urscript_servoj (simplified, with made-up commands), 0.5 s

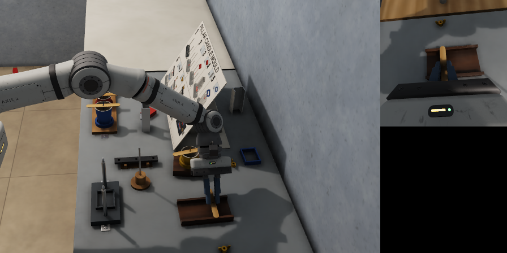R joints -8 72 54 -45 65 -63, 779 -44 832, 5 -65 -76, -100 -8 0, 15. Torso joints 534. Base. Camera 580 -945 1821, 10 78 -62, 99 -8 6
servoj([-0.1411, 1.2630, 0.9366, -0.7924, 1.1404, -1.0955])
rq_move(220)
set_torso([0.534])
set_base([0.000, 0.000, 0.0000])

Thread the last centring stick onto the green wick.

servoj([-0.2376, 1.0541, 1.2110, -0.8141, 1.0970, -1.0380])
rq_move(254)
set_base([0.000, 0.000, -0.0001])
